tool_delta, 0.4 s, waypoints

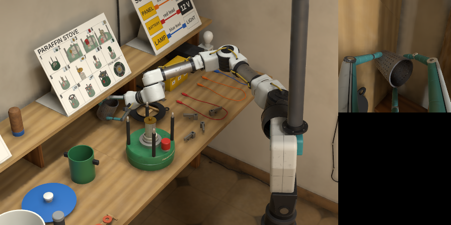R -268 1457 2005, -79 52 33, -22 -74 63, 75, tips 0 -49 199, 30 18 198, -41 26 199. Base. Camera 1534, 1 59 80, 100 -2 0

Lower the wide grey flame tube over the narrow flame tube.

R472493446500500500485t500509499i496497499m509488498 B501500500
